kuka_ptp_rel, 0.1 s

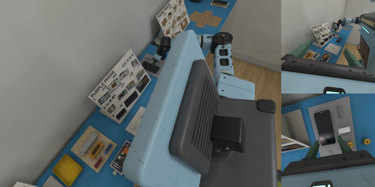R joints 116 89 -103 100 -100 63 25, 461 -569 939, 33 -7 -94, -19 -98 0, 61. L joints 27 48 40 123 -50 86 -42, 341 329 1188, 29 -94 -16, -95 -26 -15, 110. Torso joints 448. Base. Camera 218 132 1760, 26 -43 -87, -92 -37 -10

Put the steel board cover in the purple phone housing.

R: PTP_REL {A1 -1.07, A2 -1.14, A3 0.14, A4 -4.96, A5 2.10, A6 -0.96, A7 -4.27}
